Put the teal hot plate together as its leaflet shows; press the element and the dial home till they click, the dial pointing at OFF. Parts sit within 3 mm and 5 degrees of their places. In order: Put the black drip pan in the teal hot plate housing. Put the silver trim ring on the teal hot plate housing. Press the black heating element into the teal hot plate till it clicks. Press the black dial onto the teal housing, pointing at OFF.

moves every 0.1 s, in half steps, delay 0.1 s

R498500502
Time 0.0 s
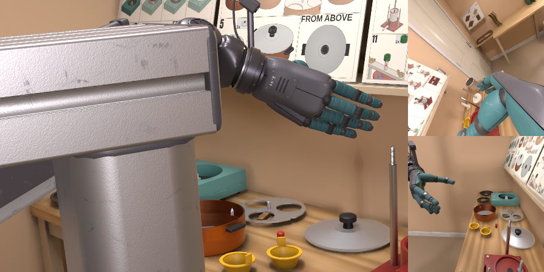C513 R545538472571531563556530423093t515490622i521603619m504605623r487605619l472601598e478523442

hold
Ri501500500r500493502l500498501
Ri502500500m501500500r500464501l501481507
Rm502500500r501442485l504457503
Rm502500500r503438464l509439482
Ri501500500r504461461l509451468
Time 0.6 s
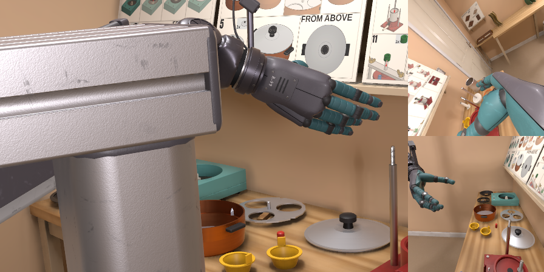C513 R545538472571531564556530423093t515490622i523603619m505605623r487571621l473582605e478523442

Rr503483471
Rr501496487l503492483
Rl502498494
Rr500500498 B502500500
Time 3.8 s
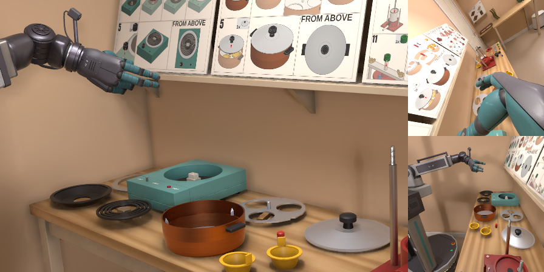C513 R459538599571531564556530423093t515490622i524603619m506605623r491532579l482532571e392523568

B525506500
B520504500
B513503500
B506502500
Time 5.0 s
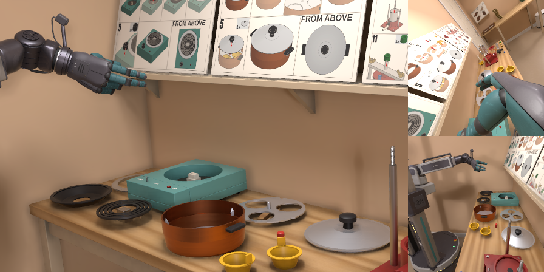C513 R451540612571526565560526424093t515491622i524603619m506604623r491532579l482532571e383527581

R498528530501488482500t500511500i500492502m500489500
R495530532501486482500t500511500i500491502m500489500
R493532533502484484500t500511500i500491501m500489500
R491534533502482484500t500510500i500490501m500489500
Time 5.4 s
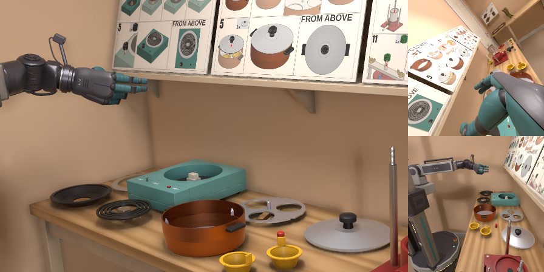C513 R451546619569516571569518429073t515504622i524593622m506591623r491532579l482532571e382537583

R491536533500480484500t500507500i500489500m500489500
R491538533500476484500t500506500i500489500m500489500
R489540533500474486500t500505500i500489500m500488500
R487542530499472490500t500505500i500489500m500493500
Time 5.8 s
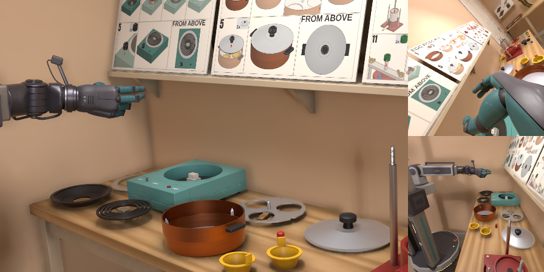C513 R449554627558508581580509441049t515514622i524579623m506578623r491532579l482532571e383549582

R485544530499468494500t500506500i500495500m500495500
R484546528499466496500t500507500i500495500m500497500
R482548526494466499500t500508500
R478548525491466505500t500504500
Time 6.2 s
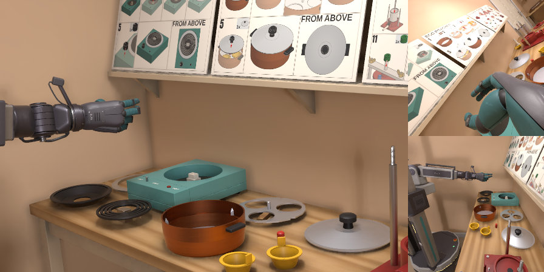C513 R445563634539505592592504461034t515521622i524570623m506569623r491532579l482532571e385559579

R474550522489466508500
R473550518486468510500t500505498i500497499m500497499r500499498l501500499
R476540513486474512500t500502500i500499500m500499500r500499499l501500500
R478532509486482510500i500501500
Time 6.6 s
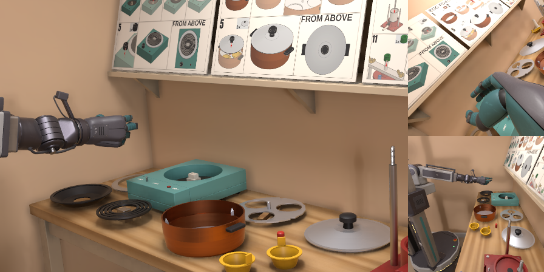C513 R439575639515514598598507484026t515526622i524567623m506567623r491532578l482532571e388564575

R481526507489484508500m500501500
R480528509486484510500i500501500
R476538515480484513500
R475546519473484516500
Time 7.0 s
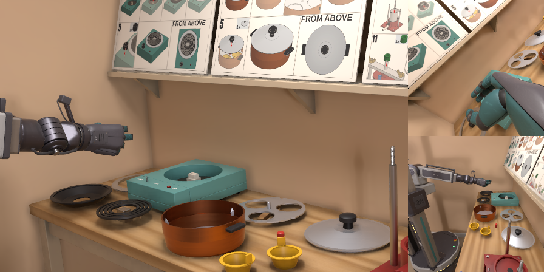C513 R434582641501523597599513496025t515527622i524568623m506567623r491531578l482532571e390564574

R478548523469488516500
R481546530469490516500
R483544532468492513500
R485544530468496511500
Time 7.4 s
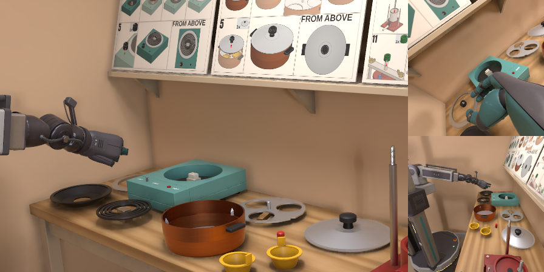C513 R429593645488542590597525501025t515527622i524568623m506567623r491531578l482532571e392563579

R486542526469500507500
R486538524471502506500
R485534522473504502500
R487532522474506500500
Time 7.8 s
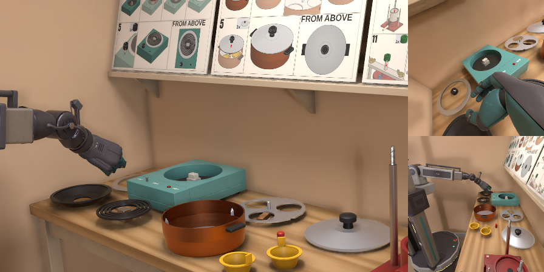C513 R426603650484560578595531496025t515527622i524568623m506567623r491531578l482532571e392562590

R487532520474506500500
R489530519476508498500
R489528517480508497500
R487526518481508495500
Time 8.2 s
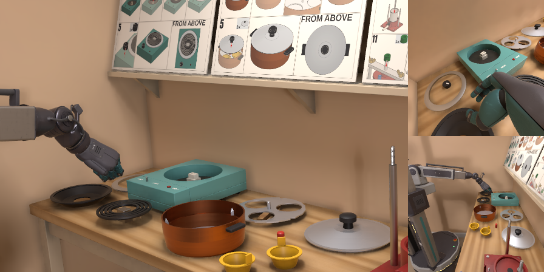C513 R424610654488574567594529485025t515527622i524568623m506567623r491531578l482532571e389563601

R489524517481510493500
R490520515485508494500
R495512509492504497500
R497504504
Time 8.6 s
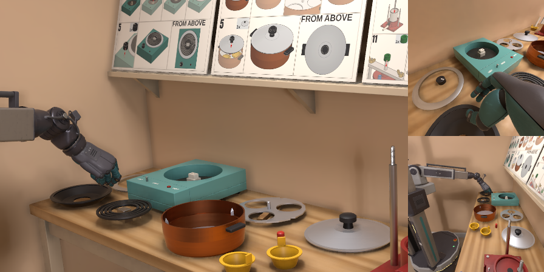C513 R422616656495582557594523475025t515527622i524568623m506567623r491531578l482532571e385565610

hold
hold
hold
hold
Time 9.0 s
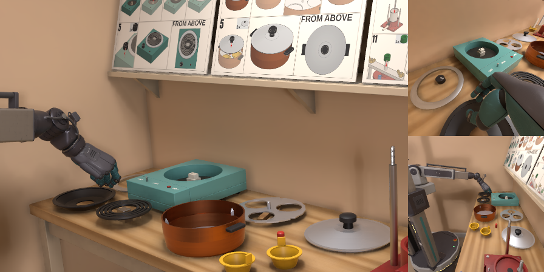C513 R422616657496583556594522475025t515527622i524568623m506567623r491531578l482532571e385566611

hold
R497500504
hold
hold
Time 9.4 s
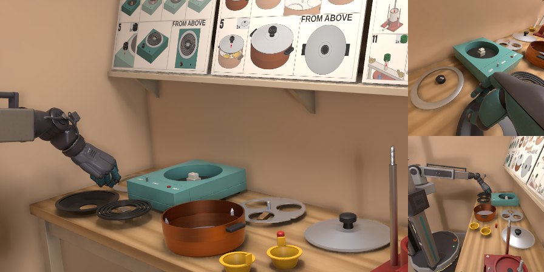C513 R422616657496583556594522475025t515527622i524568623m506567623r491531578l482532571e385566611

R496498489500512500500
R491496476500522500500
R488496470500530500500
R489496468500534500500
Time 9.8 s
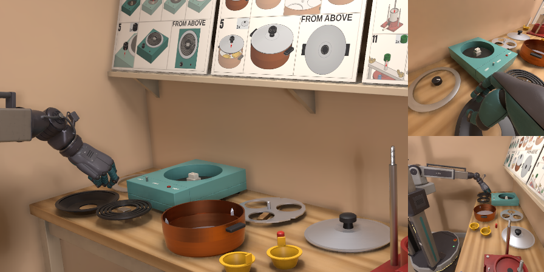C513 R421616654500582557592522467025t515527622i524568623m506567623r491531578l482532571e383565610

R489494468498534500500
R489494466498534500500
R489494466498536500500
R489496468500536500500
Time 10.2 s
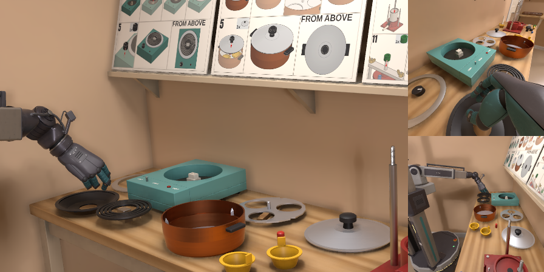C513 R420615646514582555581522445025t515527622i524568623m506567623r491531578l482532571e377564610

R489496468500534500500
R489496468498534500500
R489498468498536502500
R490502470500536502500
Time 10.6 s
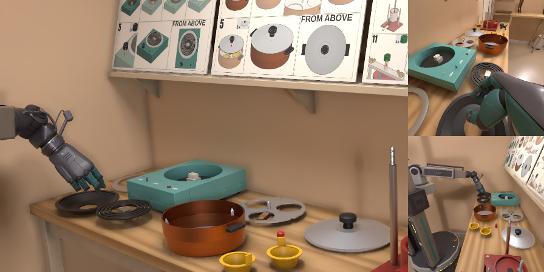C513 R418613639528582549564522426025t515527622i524568623m506567623r491531578l482532571e373563610

R490506470500534500500
R490510470498534500500
R492510475498532500500
R493510479498528500500
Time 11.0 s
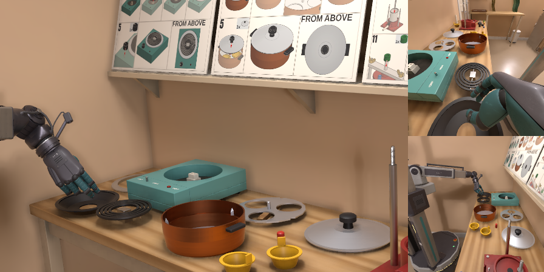C513 R416614631540582540542523412025t515527622i524568623m506567623r491531578l482532571e372564612

R494510483500522502500
R496508487500516502500
R497504493498508500500
hold
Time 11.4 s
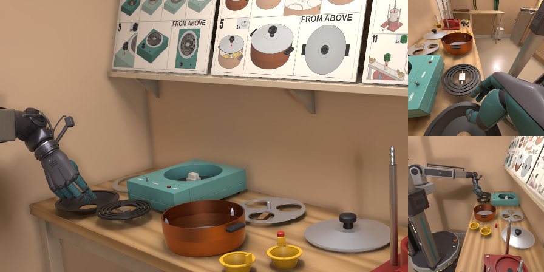C513 R415616627546583533526523406025t515527622i524568623m506567623r491531578l482532571e373566613

hold
hold
hold
R502508500494498511500
R504518501491496523500
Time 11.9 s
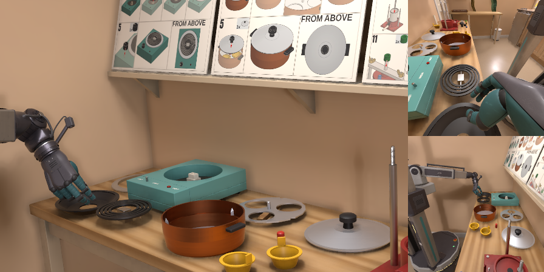C513 R415617626545583532526522406025t515527622i524568623m506567623r491531578l482532571e372566614

R506528501491496523500
R504534501491496517500
R502530500
R500524502
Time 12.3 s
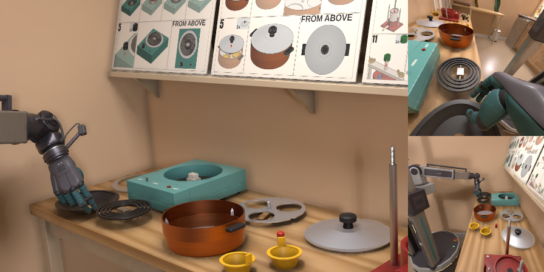C513 R416623626532591527525519405025t515527622i524568623m506567623r491531578l482532571e379568616

R498514502
hold
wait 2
Rt500505500i500497500m500498501
R497502504t500506500i500496500m500496501
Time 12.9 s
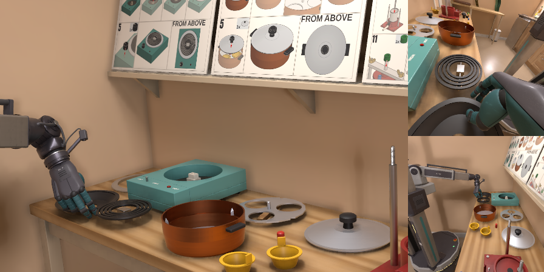C513 R416626626532591527525519405025t515527622i524568623m506567622r491531578l482532571e379571616

R497502506t500506500i500495500m500496500
R499502506t500505500i500495500m500495500
R499504506t500505500i500495500m500495500
R497504506i500496499m500495500
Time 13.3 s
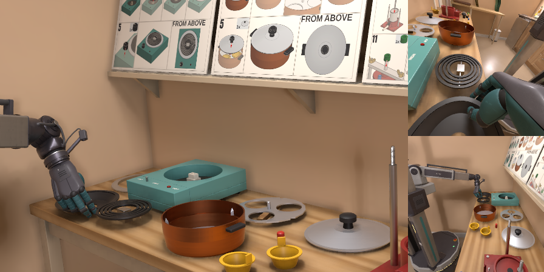C513 R416626626532591527525519405014t515534622i524563623m506562623r491531578l482532571e379571617

Rt499500499i499500500m500495500
Rm500495500
Ri500501500m500495500
Rt500507498i500497500m500498499
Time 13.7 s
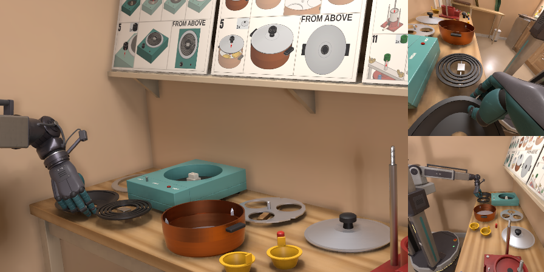C513 R416626627532591527525519405009t515535622i523562623m506556623r491531578l482532571e379571617

Rt503525489i499489497m499491494r500499497l501500498
Rt506538478i497481493m499483489r500499496l502499496
Rt506540474i496478492m498480487r500499496
Rr500499496l502499496
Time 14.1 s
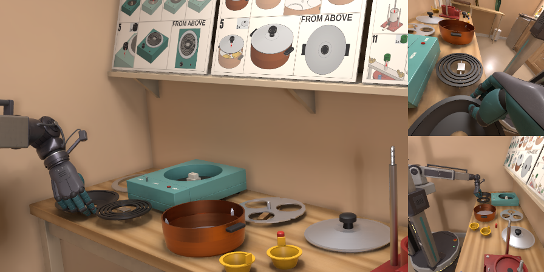C513 R416626627532591527525520405004t516538621i524560622m505554622r492530576l483531568e379571617

R500500500500500500500t506538475m499481488r500499496l501499496
R500496500510502501500r500499496l501499496
R500490498522502503500i502478492r500499496l501499496
R501486496530502502500t505537476m498482489r500499496l501500497
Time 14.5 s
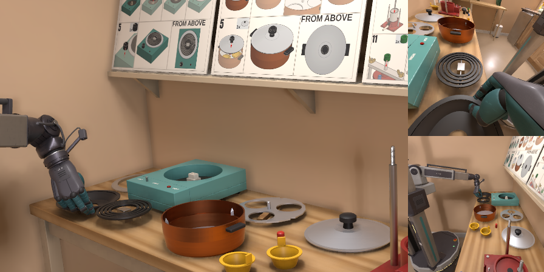C513 R416625627531589533525526407002t517539620i518559622m506553621r492529572l483530563e379570615

R501482496534504503500t503533479i502481493m498484490r500499496l501500497
R499472496534504503500t501527485i499487496m499488494r500499496
R498460498536504503500t502531481m498486492r500499496l500501498
R498442498534502503500t503535477i496488495m499484490r500500496
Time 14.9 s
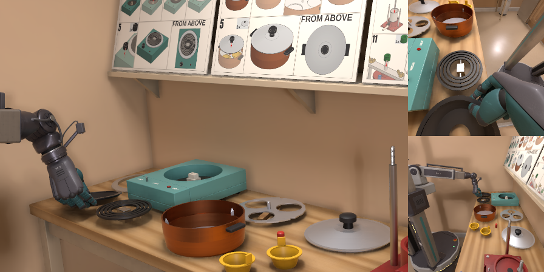C513 R416620627530578554522550416000t516540620i524555621m504552621r492528568l484530559e380564603

R498428498530502502500t503532481i498490496m501487492l500501499
R498432498526502502500t503531482i499491497r500500497l500501499
R500448500520502501500t503532481r500501497
R500470500512500502500t504535477i498488495m499485491
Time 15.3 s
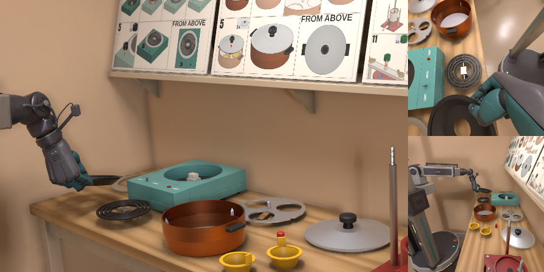C513 R416606626530566569519567428000t516540621i522555621m506552620r492528565l483531557e379554592

Rt504537475i498487495m498484490
hold
hold
R531490507500502498500
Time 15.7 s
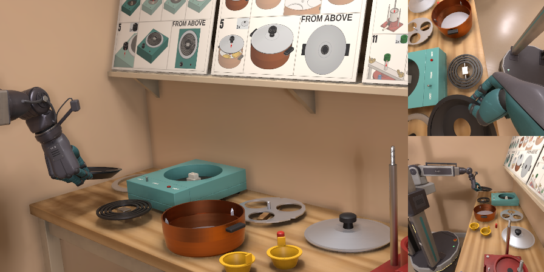C513 R416603626529564571519569430000t516540621i523554621m506551620r492529564l483531556e380551589

R567482510503504496500
R587480511503504496500
R593480512503504496500
R597482512503504494500
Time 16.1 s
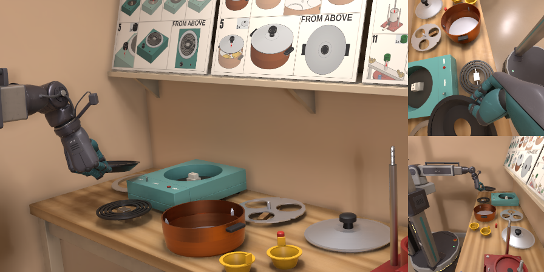C513 R431600628532562571518570431000t516540621i523554621m506551620r492529564l483531556e389549592

R595486512503504494500
R597492512503504494500
R597498512503506494500
R597506512503506494500
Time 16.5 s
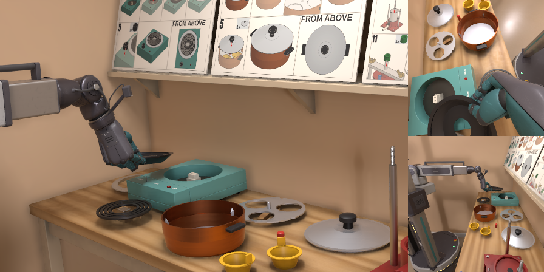C513 R452597631536560571518570431000t516540621i523554621m506551620r492529564l483531556e407548596

R593512512503504494500i497488495m498485491
R587520511503504494500
R577524509503504494500
R564522507
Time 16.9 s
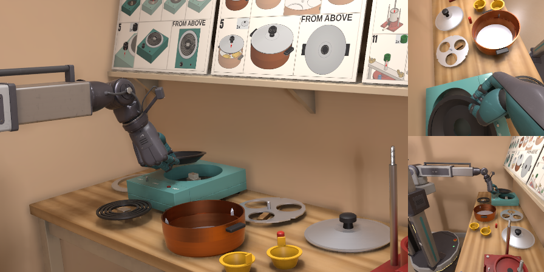C513 R473601633540558571519571432000t516540621i522554621m506552620r492529564l483531556e424551600

R548518505501504496500
R524510504
hold
hold
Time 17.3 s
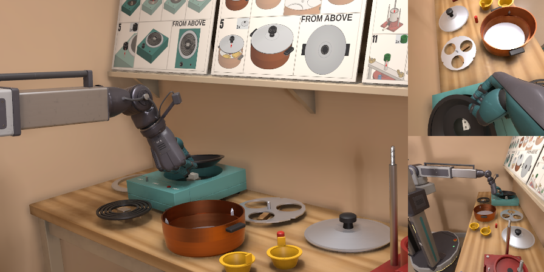C513 R482604634542557571519571432000t516540621i522554621m506552620r492529564l483531556e433555602

hold
hold
Rt503537474
hold
hold
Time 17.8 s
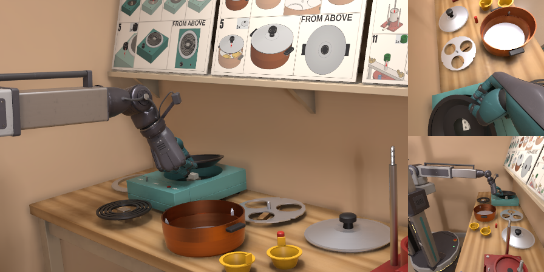C513 R482604634543557570519571432000t516540621i522554621m506552620r492529564l483531556e433555602

R496498501
hold
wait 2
R498510502502500500500
R498524502
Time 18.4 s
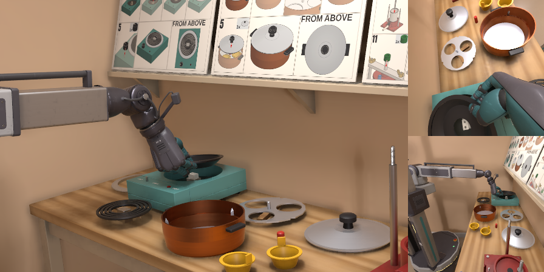C513 R482604634543557570519571432000t516540621i522554621m506552621r492529564l483531556e433555602

R498526502502500502500
R498522502
R498514502
hold
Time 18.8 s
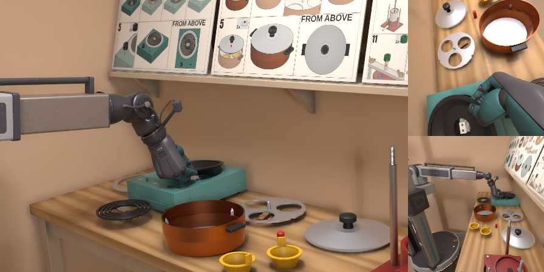C513 R482609634542557571518572433000t516540621i522554621m506552621r492529564l483531556e434560602

hold
Rt500521490i499494498m499492496
R498498500t500501500i500501500m499500500r500500499
R498496500t500499500m500501500r500500499
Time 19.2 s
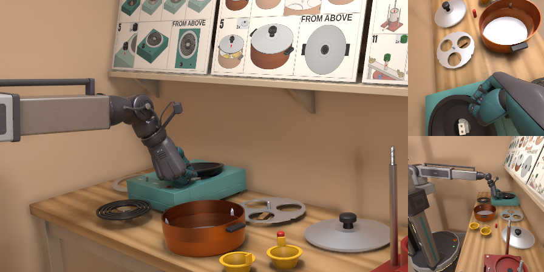C513 R482610634542557571518571432000t516540621i522554621m506552621r492529564l483531556e434560602

R498494500i500501500r499500500
R496494497t500500499i500501500m501501500r499500500
R497494493i500501500m500501500r500501500
R497494492t500496499i500505500m500505500r500500501l500500501
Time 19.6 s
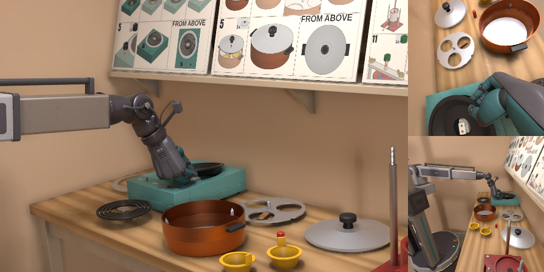C513 R481609634542557571518572433003t516537621i522556621m506554621r492529564l483531556e433559601

R499494492t499490500i501511501m500512500r500500505l500499505
R499494494i501513502m500515501r500499506l500500509
R497490493498500498500t500493501i501511501m500511501r499502509l500499508
R492482497492504497500t500498501m500505501l500501508
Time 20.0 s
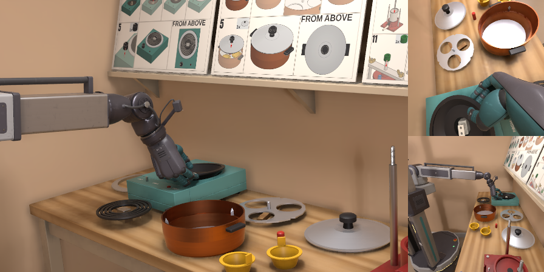C513 R482608632542556571518572433021t515529621i523567622m506565622r492529569l483530561e433558599

R490476501486508496500i500502500m500502501r499502505
R489468504483512493500i500499500m500499500r500501503l500502504
R487464504481514493500i500497500m500498500r500501502
R490468502481512493500i500497500l500501502
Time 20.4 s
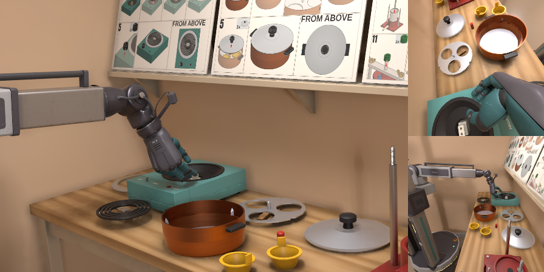C513 R480603631547561564516565426029t515527622i524572623m506570623r491531577l482531568e430554603

R491474505485510494500i500497500l500501502
R493484503490506497500
hold
R498498502
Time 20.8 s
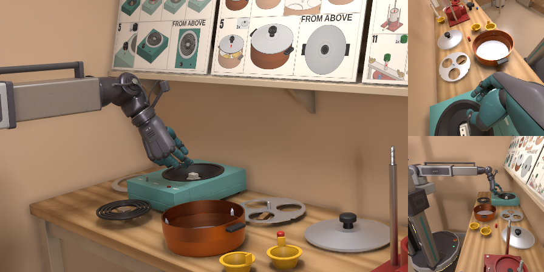C513 R479598631554565553513556418026t515527622i524568623m506568622r491532578l482532570e428550610

hold
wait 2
R498500502t500498501i500504501
Rt499484503i501521499m500511501r499502506l500500502
Rt499462500i500543490m500534497r497521527l497509517
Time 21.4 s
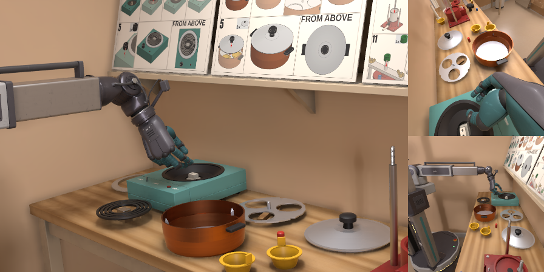C513 R479598631554566553513556418028t515526623i524570623m506568623r491532578l482532570e428550610

Rt500447489i498549482m499552488r495560536l491537532
Rt500453482i497539480m498550481r496585521l486573520
Rt500470482r499575499l488580491
Rt500487489i499511491m498515490l492554479
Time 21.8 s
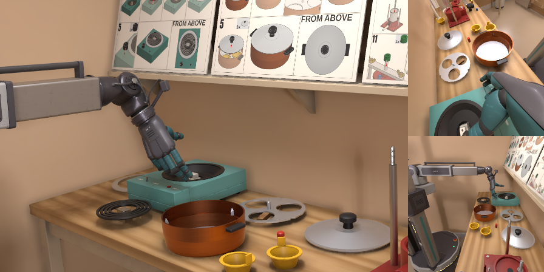C513 R479598631554566553513556418093t515471613i522623606m505623610r486600615l471584603e428550610

Rt501495495m499505496r501517491l499524480
Ri500503497r501509493l501508490
R495498507498494498500t500503501i500494505m500495504r500497503l504497504
R489494519497484495500t500507505i500490509m500491508r500492507l504492509
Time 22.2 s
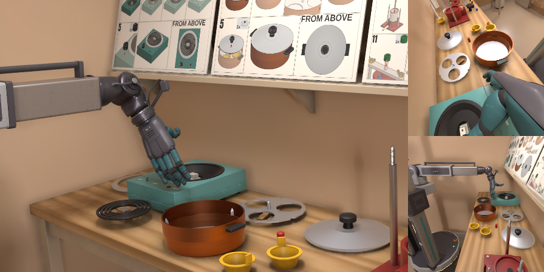C513 R479598631554566553513556418093t515463605i521630599m504632604r488630602l467623578e428550610

R484492528495474493500t500509508i500487511m500489510r500488510l504490511
R481490534493468491500t500511508i500489508m500489509r500495504l502496504
R479488535492466489500t500511507i500495504m500495504r500495503l501497503
R478488537492466489500t500505503i500497502m500495503r500497502l500498502
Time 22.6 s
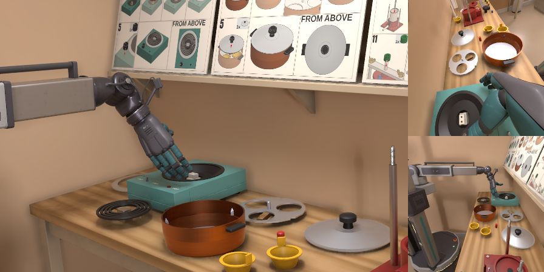C513 R475596637546565560533550420093t515473613i521616611m504619615r488619611l471614589e424550611

R478488537493466491500t500502501m500498501
R478490537493466491500t500500499
R478490537492466489500t500500499i500499501
R478492539490466488500t500504502i500496502m500497501
